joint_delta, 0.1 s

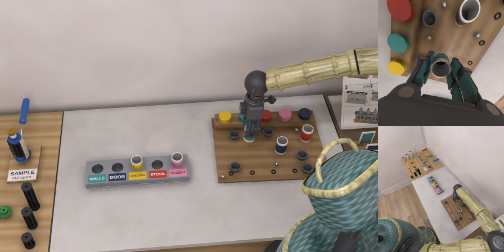R joints 133 50 42 114 -70 -69 -10, 672 -285 124, 0 1 -100, -86 51 0, 39. Torso joints 550. Base. Camera -207 633 1551, 54 -39 -75, -59 -81 0

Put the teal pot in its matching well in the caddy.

R485447527472530503517495 B500500500
